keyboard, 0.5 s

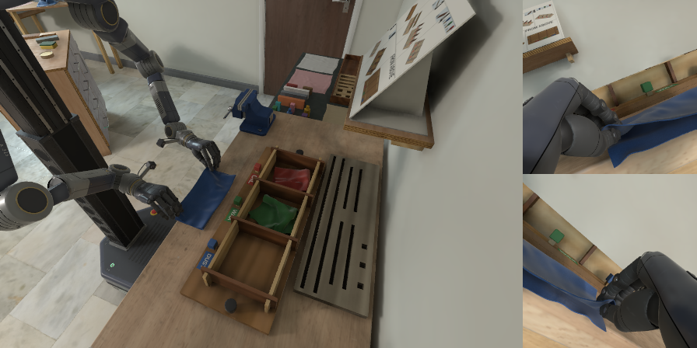R -262 693 472, 63 67 -39, 62 -74 -27, 0, tips 14 43 124, 23 51 126, 4 51 126, -13 50 121, -28 51 110. L -180 692 666, 48 62 -62, -62 74 27, 0, tips 15 -44 124, 22 -53 126, 3 -49 125, -12 -49 122, -28 -51 109. Base. Camera 720, 1 74 68, 100 -1 0

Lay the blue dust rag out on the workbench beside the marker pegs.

R> r5 z22 thumb -1 -20 3 index 0 19 1 middle 0 17 1 ring 0 14 0 little 1 14 0 L> r4 e1 z21 thumb -1 21 2 index 0 -19 1 middle 0 -18 1 ring 0 -15 0 little 1 -14 0
